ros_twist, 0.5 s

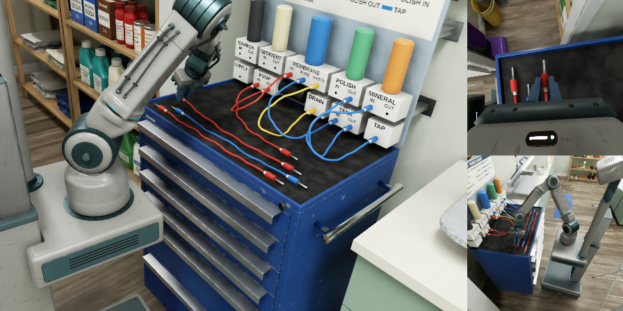R 443 263 35, -3 50 -87, 100 6 0, 14. Base. Camera -207 -839 588, 54 67 -51, 81 -58 8

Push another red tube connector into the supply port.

twist: {linear: {x: 0.071, y: 0.017, z: 0.048}, angular: {x: 0.00, y: 0.01, z: -0.69}}
gripper: {position: 0.000}
cmd_vel: {linear: {x: 0.000, y: 0.000}, angular: {z: 0.000}}
